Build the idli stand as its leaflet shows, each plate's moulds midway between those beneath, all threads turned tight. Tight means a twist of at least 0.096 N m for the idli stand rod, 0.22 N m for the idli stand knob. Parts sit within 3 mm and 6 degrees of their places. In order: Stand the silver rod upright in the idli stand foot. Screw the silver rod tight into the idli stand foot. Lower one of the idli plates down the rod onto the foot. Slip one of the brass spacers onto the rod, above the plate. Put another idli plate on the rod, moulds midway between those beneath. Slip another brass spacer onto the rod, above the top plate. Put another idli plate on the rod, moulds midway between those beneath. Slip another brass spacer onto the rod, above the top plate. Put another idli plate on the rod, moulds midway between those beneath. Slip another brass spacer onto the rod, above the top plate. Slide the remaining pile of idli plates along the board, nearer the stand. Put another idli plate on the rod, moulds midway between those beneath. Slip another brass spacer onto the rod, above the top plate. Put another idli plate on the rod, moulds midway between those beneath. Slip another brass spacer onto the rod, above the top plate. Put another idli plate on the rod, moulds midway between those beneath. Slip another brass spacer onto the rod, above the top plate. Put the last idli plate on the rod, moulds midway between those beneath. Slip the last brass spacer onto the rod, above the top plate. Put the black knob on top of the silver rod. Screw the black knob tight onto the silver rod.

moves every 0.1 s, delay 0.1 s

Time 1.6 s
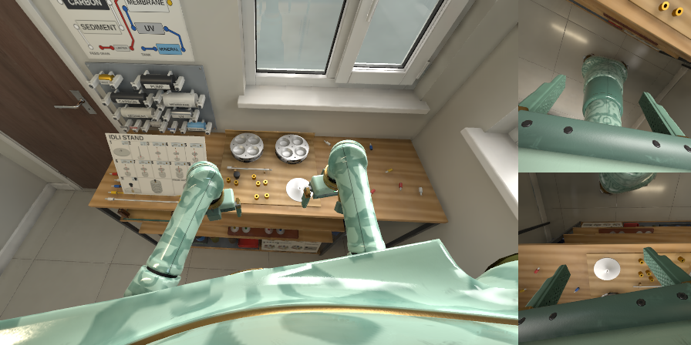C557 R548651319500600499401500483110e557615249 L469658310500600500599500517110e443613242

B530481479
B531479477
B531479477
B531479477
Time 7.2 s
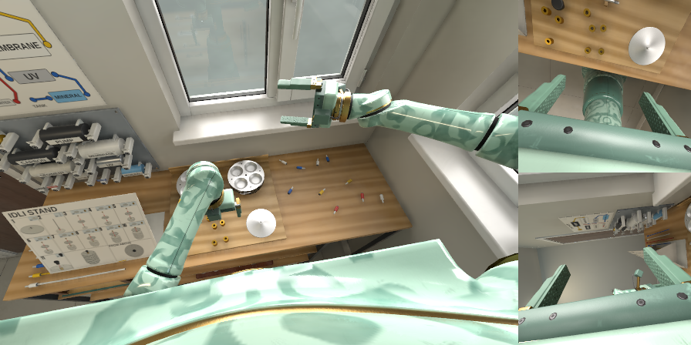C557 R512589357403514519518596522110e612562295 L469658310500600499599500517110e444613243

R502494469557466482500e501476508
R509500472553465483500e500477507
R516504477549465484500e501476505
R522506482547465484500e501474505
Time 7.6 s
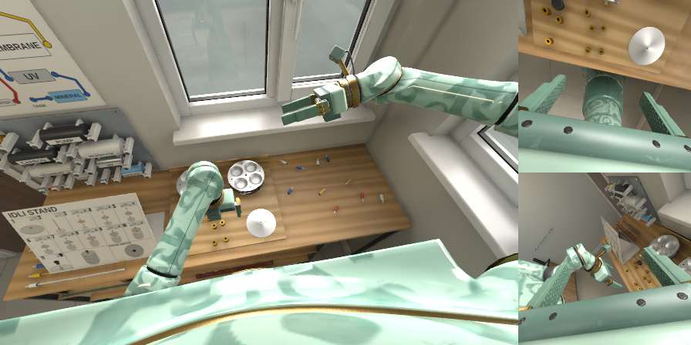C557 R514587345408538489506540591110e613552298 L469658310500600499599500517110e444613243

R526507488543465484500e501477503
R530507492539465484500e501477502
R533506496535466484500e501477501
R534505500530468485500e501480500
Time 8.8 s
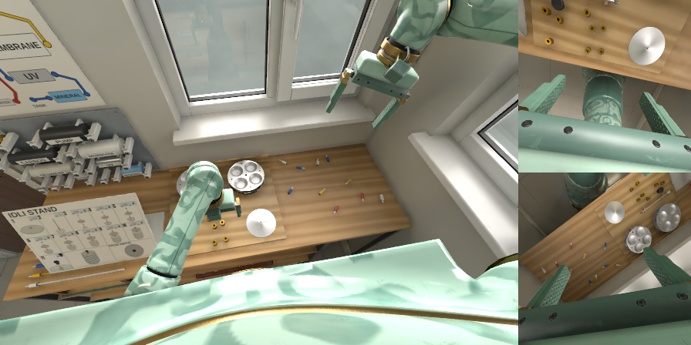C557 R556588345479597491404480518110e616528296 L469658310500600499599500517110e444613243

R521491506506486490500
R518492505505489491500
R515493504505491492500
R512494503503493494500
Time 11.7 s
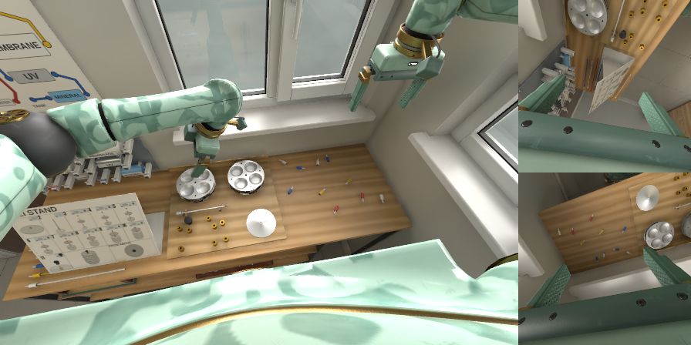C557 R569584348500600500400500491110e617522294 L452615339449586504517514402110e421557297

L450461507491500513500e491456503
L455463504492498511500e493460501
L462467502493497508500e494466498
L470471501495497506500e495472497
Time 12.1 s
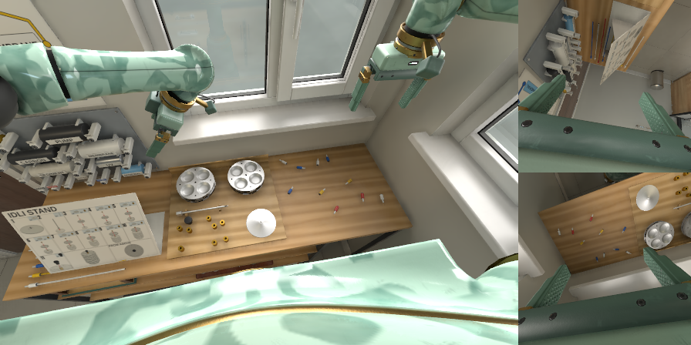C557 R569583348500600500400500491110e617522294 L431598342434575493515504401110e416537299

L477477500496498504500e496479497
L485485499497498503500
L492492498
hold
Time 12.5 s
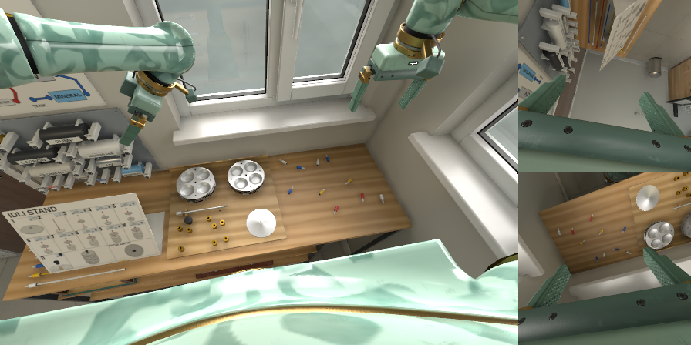C557 R569583348500600500400500491110e617522294 L422590342431571487518500402110e414528298

hold
hold
hold
R500502499e501505500 L500502500
R500505499e501510500 L500506500e503501500
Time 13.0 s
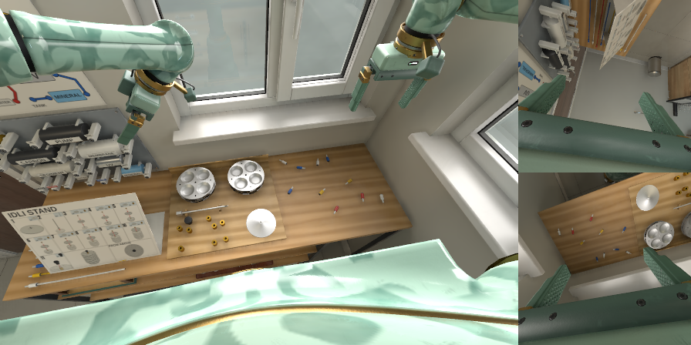C557 R569583348500600500400500491110e617522294 L422590342430571487518500402110e414527298

R500509500e501512500 L500509500e504502500
R500512500e500514500 L500511499e502507500
R500515500e501517500 L500514499e502511500
R500518499e501521500 L500519499e502515500
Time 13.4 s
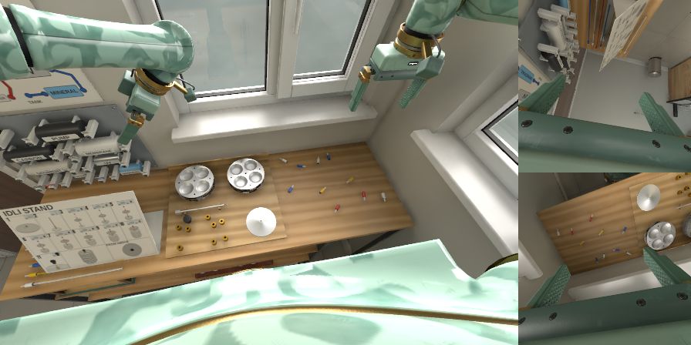C557 R569584348500600500400500491110e617522294 L422590342430571487518500402110e415524298

R500520499e501522500 L500520500e502517501
R500524499e501523500 L500523500e502519501
R500523500e500522501 L500523500e502519501
R500522500e500522500 L500522499e501519501
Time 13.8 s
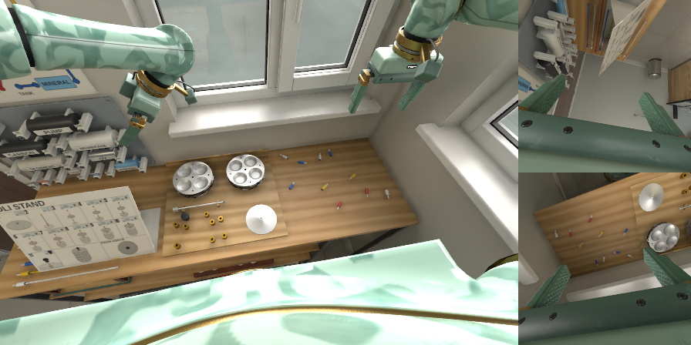C557 R569585348500600500400500491110e617524294 L422591342430571487518500402110e416524298

R500520500e500521500 L500521500e501518500
R500519499e501522500 L500520500e501519500
R500521499e501524500 L500521499e500520501
R500518500e500520501 L500518499e500516500
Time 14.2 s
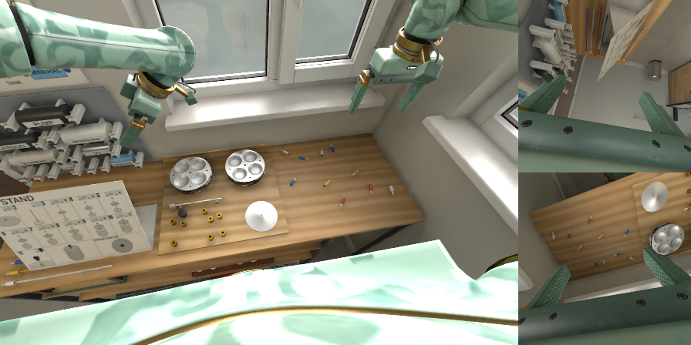C557 R569585348500600500400500491110e618524294 L422592342430571487518500402110e417523298

R500519499e500519500 L500518499e500517500
R499520499e500521500 L500520500e500519501
R500522499e500523501 L500522500e500520501
R500520500e501521501 L500520500e500518500
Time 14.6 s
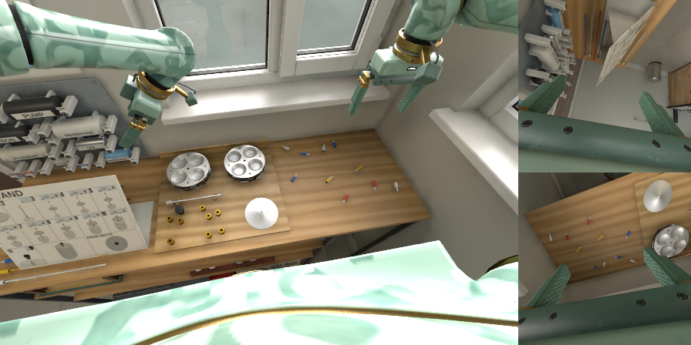C557 R569585347500600500400500490110e618525294 L422592341430571487518500402110e417522298

R500519500e500521501 L500519499e500517501
R500516500e501519500 L500516499e500516501
R500517499e501519500 L500516499e500516501
R500520499e501521501 L499520499e500518501
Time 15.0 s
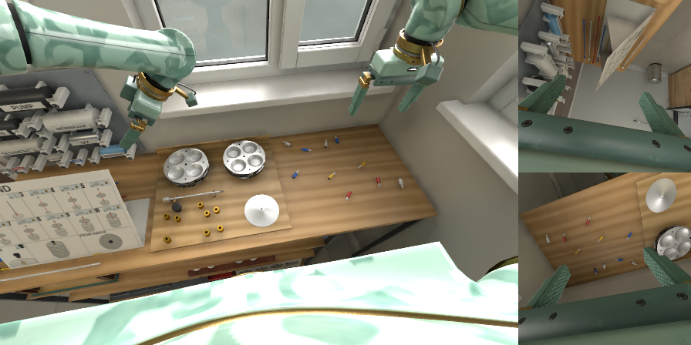C557 R569585347500600500400500491110e618526293 L422592341430571487518500402110e417522297

R500521500e501522501 L500522500e501520502
R500519500e501521501 L500519500e500518502
R500518499e501519501 L500517500e500516501
R500519499e501520501 L500519499e500518502
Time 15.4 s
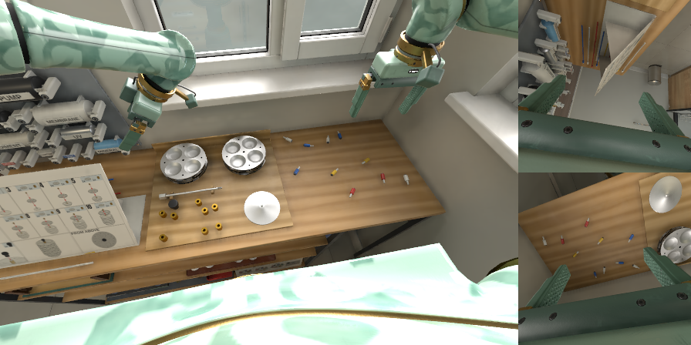C557 R569586346500600500400500491110e619527292 L422592340430571487518500402110e417521297

R500520499e501521501 L500520499e500519502
R500519500e501521501 L500519500e500518502
R500520500e501523502 L500521500e500519502
R500521500e501524502 L500522499e499519502
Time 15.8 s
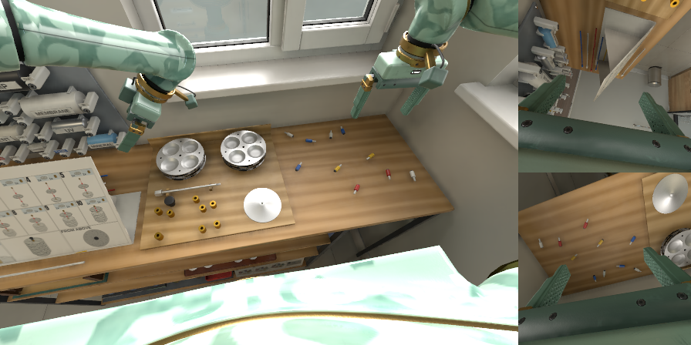C557 R569585344500600500400500491110e619526291 L423591338430571487518500402110e417519296

R500521500e501523502 L500521499e499520503
R500522499e501523502 L500522500e499520503
R500519499e501520502 L500518500e500517503
R500516500e501519502 L500516499e500514502
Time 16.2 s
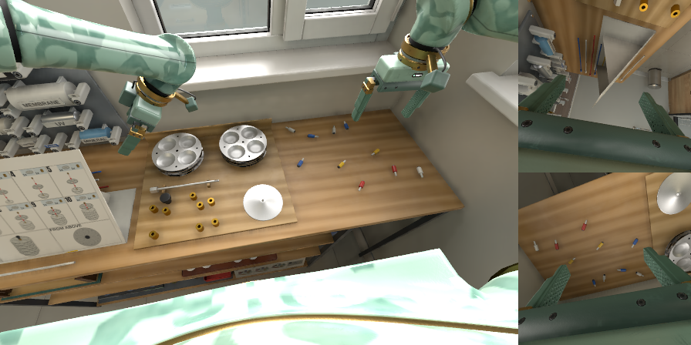C557 R570586343500600500400500491110e620528290 L423592337430571487518500402110e417519296

R500519499e501522502 L499519499e499517503
R500522499e501524502 L499522500e499520504
R499521500e501523502 L500521500e500518504
R500518500e501520502 L500518500e500515503
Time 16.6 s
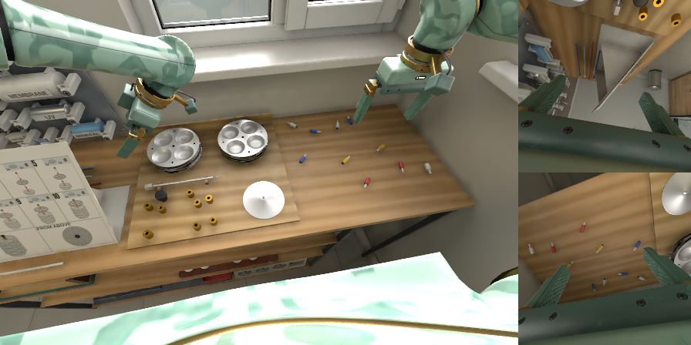C557 R570586340500600500400500491110e621528289 L423592334430571487518500402110e417517295

R500519499e501522502 L500519499e499517504
R500518499e501522502 L500518499e500517504
R500519500e501522502 L500519500e500516504
R500518499e501521502 L500518499e500515504
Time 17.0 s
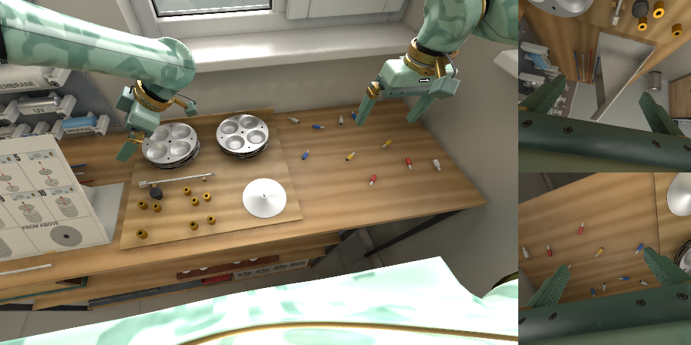C557 R570585338500600500400500491110e622529287 L424592332430571487518500402110e417516294

R500516499e501518502 L500515499e500513503
R500515499e501520502 L500515499e499513503
R500515499e502521502 L500515499e500513503
R500513500e501519502 L500513500e499510502
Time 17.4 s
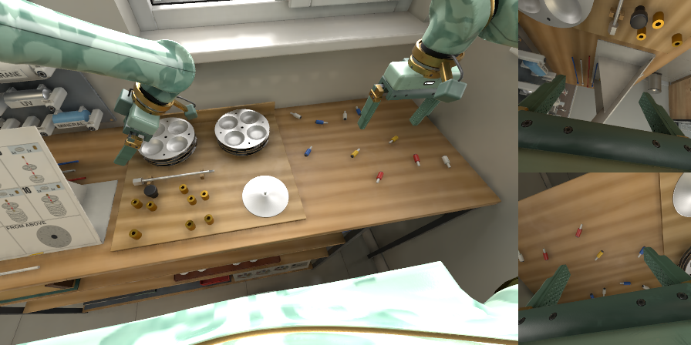C557 R571584335500600500400500491110e623530285 L424591329430571487518500402110e417514293

R500509499e501515502 L500510499e500508503
R500506499e501509501 L500505499e502503502
R500503499e500505500 Le502501500
hold
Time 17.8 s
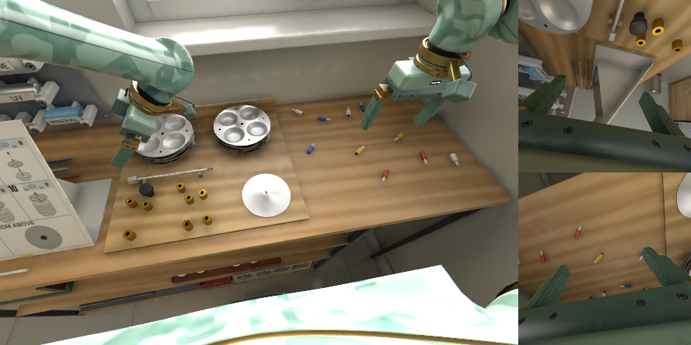C557 R571583333500600500400500490110e624531283 L424589327430571487518500402110e418512291

hold
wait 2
R500501500 L500501500
R500506500e500509501 L500506500e504502501
R500514500e501520503 L500515500e505507503
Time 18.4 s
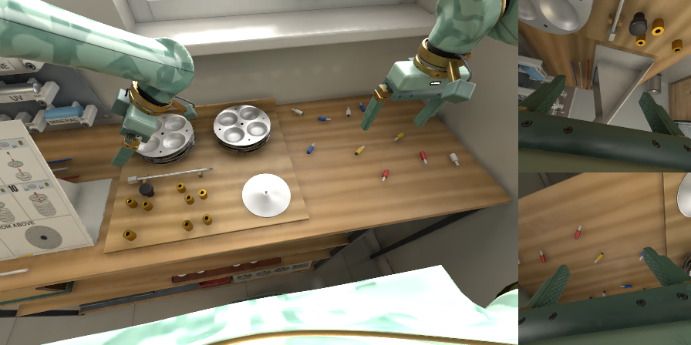C557 R571583333500600500400500491110e624532283 L424589327430571487518500402110e418512292

R500522500e501528503 L500522500499500500500e503514505
R500526501e501528503 L499526501e503518507
R500524500e501524503 L499524500e502516506
R500521499e501525503 L500521499e501515505
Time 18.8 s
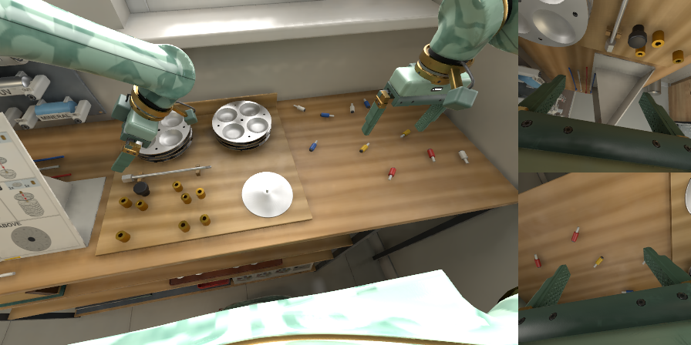C557 R571585330500600500400500491110e625535281 L425591324430571487518499402110e420510291

R500518499e501523503 L500518499e501513505
R500518499e502523503 L500517499e501512505
R500515499e501525503 L501515499e501511504
R500508499e501519502 L500508499501500500500e502505502
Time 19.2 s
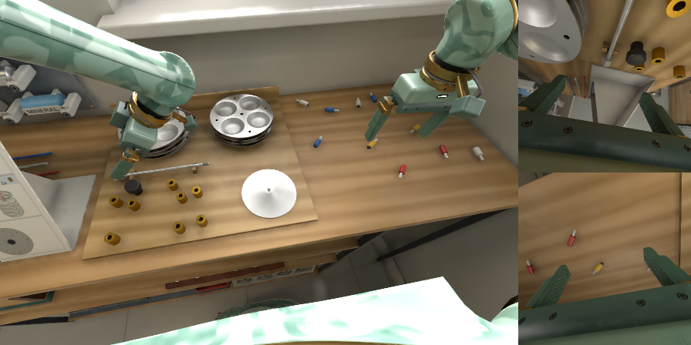C557 R572585326500600500400500491110e627536278 L425591320430571487518499402110e421507289

Re501508501 L500501499e503499500
R500499498
hold
hold
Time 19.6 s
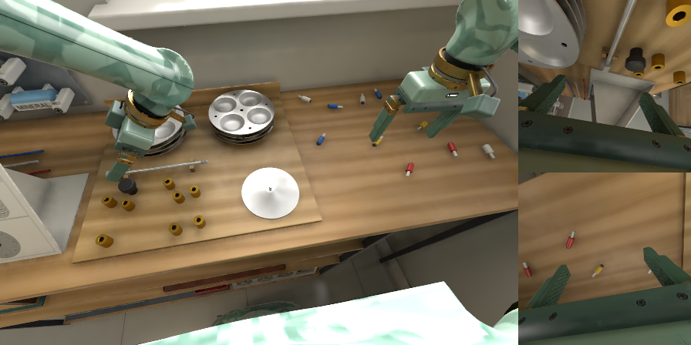C557 R573582324500600500400500491110e627537277 L426588318430571488518500402110e422503287

hold
L500500499500500500460
L500500499500500500460
L500500500500500500460
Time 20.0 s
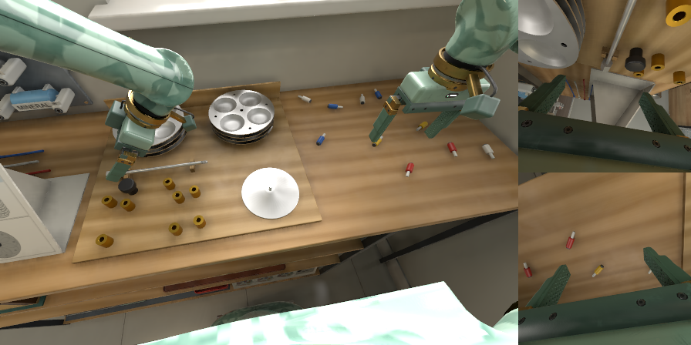C557 R573582324500600500400500491110e627537277 L426589318430571488518500402102e422503287

L500500500500500500460
L500500499500500500460
hold
hold
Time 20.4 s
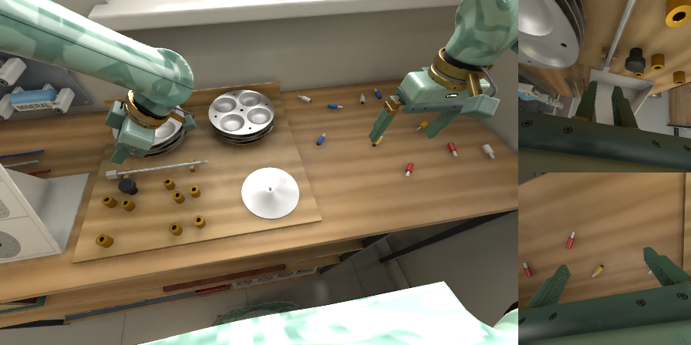C557 R573582324500600500400500491110e627537277 L426589318430571487518500402023e422503287

hold
L502505500
L506514501500501500500e499518508
L507522501e496527510
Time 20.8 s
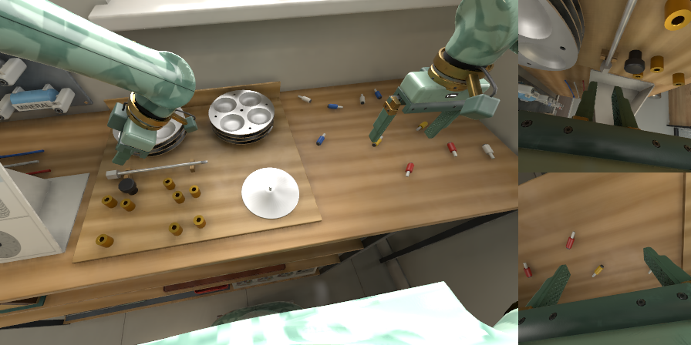C557 R573582324500600500400500491110e627537277 L427591318430571488518500402023e423504288

L503527500e494531510
L500526500e492529507
L500521500500501500500e492527505
L500516499e492522503
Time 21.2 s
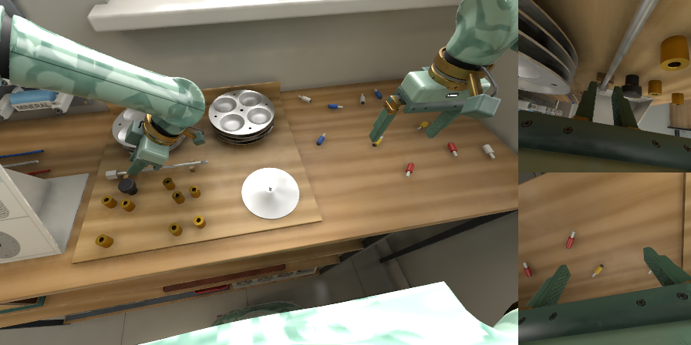C557 R573582324500600500400500491110e628537277 L428601318430571488517500401023e420516291

L500511499e493515501
L500506500e498508501
Le499502500
hold
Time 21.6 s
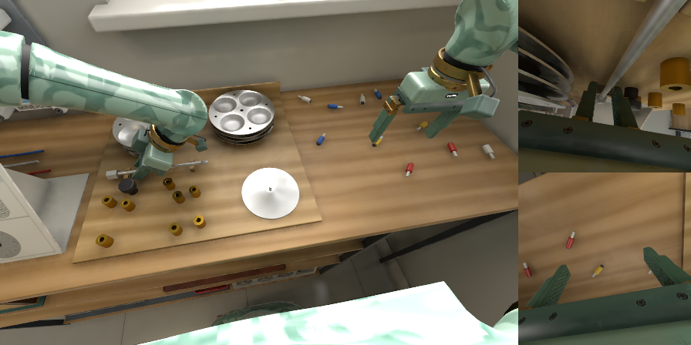C557 R573582324500600500400500491110e627537277 L428606318430571488517500401023e418523292

hold
L500500499500500500477
hold
hold
hold
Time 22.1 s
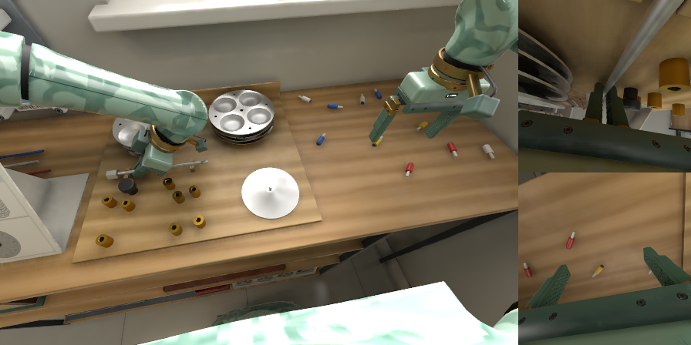C557 R573582324500600500400500491110e627537277 L428606318430571488516500401007e418523292

R498500498500500500496 L500497500
R495501497500499500500 L500492500
R490502494500498500491 L502485499501499499500
R484502491500498500500 L507480498501498496500
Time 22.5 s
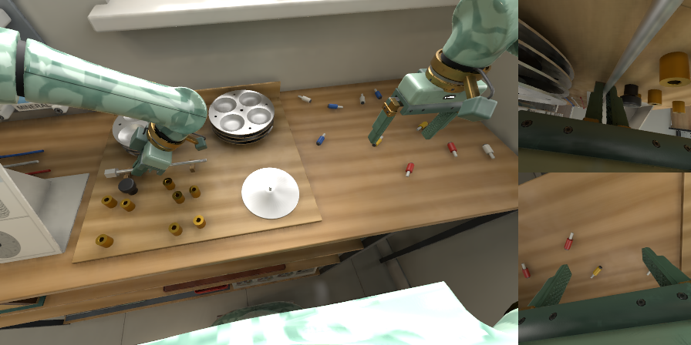C557 R571583323500600500401500489097e627537277 L428603318430571488517500401007e418522292

R479503488501498500485 L514479497502497492500
R473505485501497500500 L521480496503496488500
R469506483500496500485 L526483495503495485500
R468506482499496500500 L529485495504494484500
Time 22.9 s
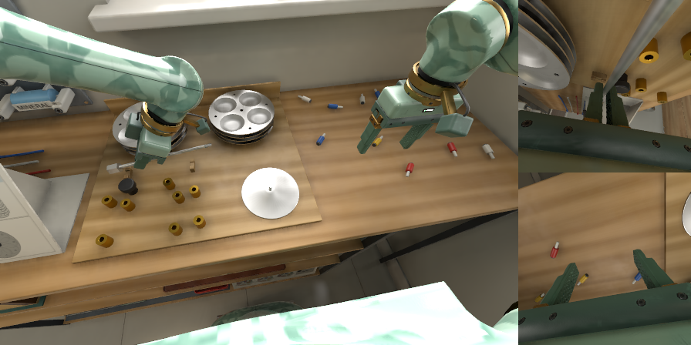C557 R561585318500600501401500485069e625538282 L436595317442580488521501402007e415515290

R467506482499496500485 L531486495504494483500
R467507482500496500500 L531486495505494482500
R469510484500496500486 L531487495505494482500
R472512487500497500500 L531490494505494483500
